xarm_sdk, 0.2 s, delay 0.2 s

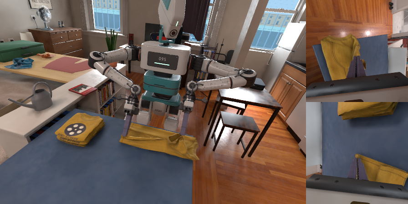R 537 -92 842, 62 1 -78, -78 -1 -62, 4. L 479 217 901, 63 1 -78, 78 1 63, 2. Base. Camera 1122 174 1442, -84 -18 -51, -26 96 9
right.set_servo_cartesian([537.0, -92.1, 842.4, -141.4, -0.2, -89.1])
right.set_gripper_position(24)
left.set_servo_cartesian([479.4, 216.9, 900.6, 141.2, -0.4, 90.8])
left.set_gripper_position(11)
base.move(0.0, 0.0, 0.0)

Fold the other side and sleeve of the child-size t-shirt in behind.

right.set_servo_cartesian([530.7, -91.5, 837.2, -133.0, -0.1, -89.1])
right.set_gripper_position(8)
left.set_servo_cartesian([454.7, 216.6, 870.7, 133.3, -0.2, 90.8])
left.set_gripper_position(0)
base.move(0.1, 0.0, 0.0)
